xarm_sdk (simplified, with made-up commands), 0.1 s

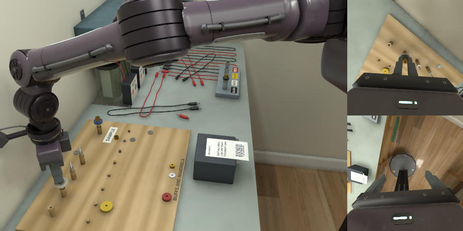R 300 -67 323, 0 0 -100, 0 -100 0, 110. L 206 733 85, 1 0 -100, 100 8 0, 13. Base. Camera -377 631 635, 78 -25 -58, -30 -95 1
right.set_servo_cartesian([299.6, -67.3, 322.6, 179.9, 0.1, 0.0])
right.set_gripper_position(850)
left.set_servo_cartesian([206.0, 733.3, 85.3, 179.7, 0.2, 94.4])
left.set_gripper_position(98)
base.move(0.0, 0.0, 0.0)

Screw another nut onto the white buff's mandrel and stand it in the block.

right.set_servo_cartesian([299.8, -67.1, 322.6, 179.9, 0.0, 0.0])
left.set_servo_cartesian([205.5, 732.9, 82.1, 179.7, 0.2, 94.4])
left.set_gripper_position(1)
base.move(0.1, 0.0, 0.0)
